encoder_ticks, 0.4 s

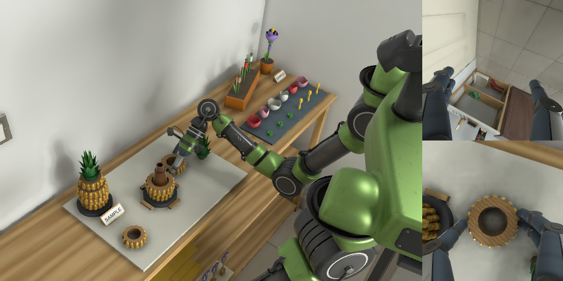R joints 7 21 95 -133 103 -103, 650 -187 833, 41 9 -91, 23 -97 0, 88, tips 0 -53 146, 12 51 147, -12 54 147. L joints 41 37 78 -30 -115 -47, 532 686 871, 33 34 -88, -94 6 -33, 126, tips 0 75 145, 12 -74 147, -12 -74 147. Torso joints 518. Camera 109 805 1953, 29 -69 -67, -90 -44 7
2124,2286,3125,536,3215,878,88,0,-53,146,12,51,147,-12,54,147,2514,2471,2930,1703,736,1513,126,0,75,145,12,-74,147,-12,-74,147,518

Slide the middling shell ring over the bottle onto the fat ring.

2124,2298,3146,541,3237,902,84,0,-53,146,12,50,146,-12,46,147,2514,2471,2930,1703,736,1513,126,0,75,145,12,-74,147,-12,-74,147,518
